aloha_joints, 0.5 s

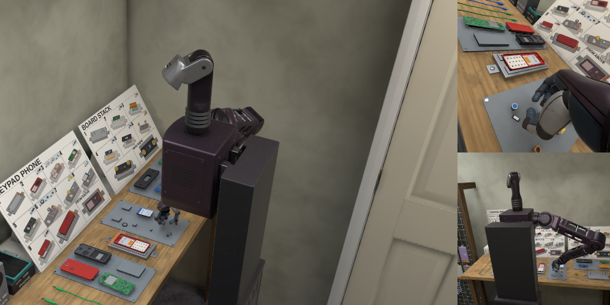R joints -29 71 -34 124 19 -18 36, 209 -192 889, -14 20 -97, 84 54 -1, 5, tips 15 27 90, 15 52 92, 5 37 63, -9 34 56, -18 33 50. Torso joints 829. Base. Camera -373 1086 2077, 25 -81 -53, -93 -34 9
[-0.511, 1.235, -0.601, 2.172, 0.330, -0.315, 0.624, 0.06, 0.015, 0.027, 0.090, 0.015, 0.052, 0.092, 0.005, 0.037, 0.063, -0.009, 0.034, 0.056, -0.018, 0.033, 0.050, 0.829, 0.000, 0.000, 0.000]

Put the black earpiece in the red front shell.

[-0.686, 1.161, -0.441, 2.159, 0.206, -0.332, 0.722, 0.06, 0.015, 0.026, 0.091, 0.015, 0.052, 0.092, 0.005, 0.037, 0.063, -0.009, 0.034, 0.056, -0.018, 0.033, 0.050, 0.829, 0.000, 0.000, 0.000]
